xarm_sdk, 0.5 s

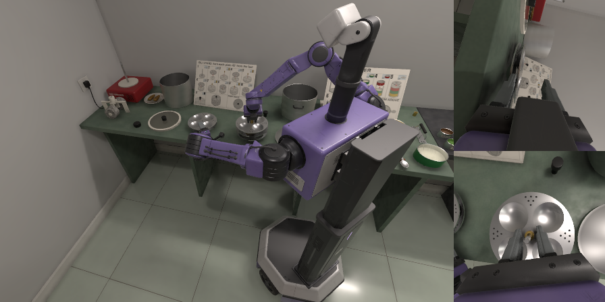R 537 -27 108, 36 -23 -91, -54 -84 0, 30. L 710 213 55, 97 -22 -2, 1 0 100, 56. Base. Camera -289 617 871, 63 -36 -69, -54 -84 -6
right.set_servo_cartesian([536.8, -27.3, 108.1, -179.9, -25.1, -32.8])
right.set_gripper_position(268)
left.set_servo_cartesian([709.7, 213.2, 55.5, 90.9, 0.0, 77.1])
left.set_gripper_position(503)
base.move(0.0, 0.0, 0.0)

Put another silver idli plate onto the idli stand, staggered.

right.set_servo_cartesian([526.4, -20.7, 127.3, -179.9, -25.0, -32.8])
left.set_servo_cartesian([726.9, 209.6, 55.7, 91.0, 0.0, 77.2])
